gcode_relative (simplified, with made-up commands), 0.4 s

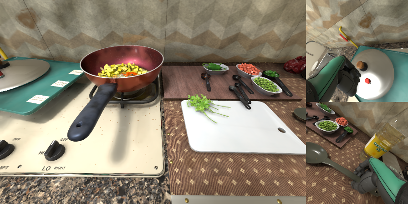R 494 -661 16, 0 12 -99, 100 1 0, 18, tips 16 27 125, 21 60 126, 4 61 125, -13 62 122, -28 60 109. L 617 517 196, -2 0 -100, -71 -70 2, 0, tips 21 -44 81, 18 -48 124, 6 -44 74, -10 -40 66, -22 -38 60. Base. Head 0 24. Camera 218 0 303, 76 0 -65, 0 -100 0

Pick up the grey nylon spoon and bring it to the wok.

T1 G91 G1 X0.0 Y0.0 Z0.0 A0.0 B0.0 C0.0 S0.7
T1 M100 (thumb) 0.2 2.3 -0.5
T1 M100 (index) 0.1 -2.3 -0.5
T1 M100 (middle) 0.0 -5.1 -0.4
T1 M100 (ring) -0.1 -0.7 -0.2
T1 M100 (little) -0.2 -5.5 0.1
